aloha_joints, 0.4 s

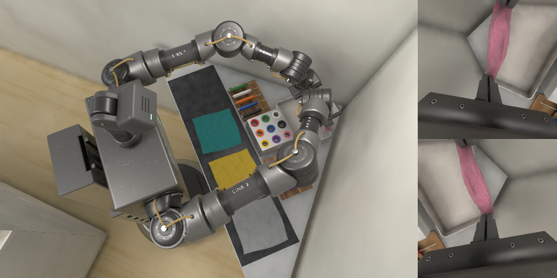R joints 102 2 -115 59 -61 0 61, 734 -84 939, 44 0 -90, 90 -1 44, 2. L joints 100 -3 -114 53 -62 1 59, 735 51 938, 44 -1 -90, -90 1 -44, 2. Torso joints 692. Base. Camera 186 -353 1969, 9 35 -93, 92 -38 -6
[1.754, -0.050, -1.997, 0.929, -1.077, 0.023, 1.032, 0.02, 1.774, 0.027, -2.014, 1.021, -1.064, 0.007, 1.061, 0.02, 0.692, 0.000, 0.000, 0.000]

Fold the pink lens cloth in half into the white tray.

[1.719, -0.045, -1.999, 0.941, -1.064, -0.009, 1.045, 0.04, 1.740, 0.027, -2.017, 1.031, -1.050, -0.026, 1.073, 0.04, 0.692, 0.000, 0.000, 0.000]
